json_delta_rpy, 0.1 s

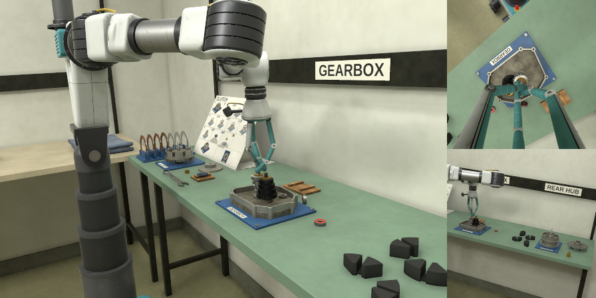R 424 -253 114, 1 1 -100, 91 42 1, 12, tips 0 8 195, -17 4 193, -1 -11 197. Base. Camera -118 -1145 416, 43 88 -22, 89 -45 -6

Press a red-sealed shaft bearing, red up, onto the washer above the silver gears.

{"arm": {"position": {"x": 7.4, "y": -5.6, "z": 9.0}, "rotation": {"roll": 0.0, "pitch": 0.1, "yaw": 1.3}, "grip": 0.16, "thumb": {"thumb_x": 0.0, "thumb_y": -11.4, "thumb_z": 0.1}, "index": {"index_x": 10.4, "index_y": 6.0, "index_z": 0.2}, "middle": {"middle_x": -10.2, "middle_y": 6.1, "middle_z": 0.2}}}
